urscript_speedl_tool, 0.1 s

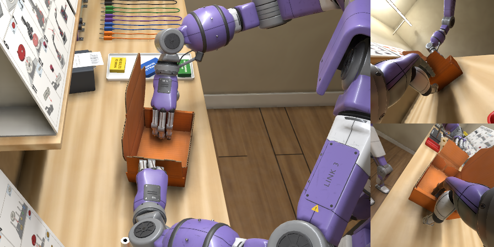R -12 887 1119, 2 100 6, -13 6 -99, 67, tips 15 6 125, 21 88 125, 4 89 127, -12 87 121. L -45 846 840, -16 71 69, -8 69 -72, 25, tips 16 -32 122, 21 -70 124, 4 -75 124, -13 -80 122. Base. Camera 909, 2 62 79, 100 -4 0

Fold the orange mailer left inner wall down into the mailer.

speedl(in_tool([0.004, -0.003, 0.001, 0.00, 0.00, 0.00]), a=5) # right
rq_move(64) # right
set_thumb([0.000, 0.000, 0.000]) # right
set_index([0.001, -0.017, 0.000]) # right
set_middle([0.000, 0.000, 0.000]) # right
set_ring([0.000, 0.000, 0.000]) # right
speedl(in_tool([0.000, 0.000, 0.000, 0.00, 0.00, 0.00]), a=5) # left
rq_move(118) # left
set_thumb([0.000, 0.000, 0.000]) # left
set_index([0.000, 0.000, 0.000]) # left
set_middle([0.000, 0.000, 0.000]) # left
set_ring([0.000, 0.000, 0.000]) # left
set_base([0.000, 0.000, 0.00])
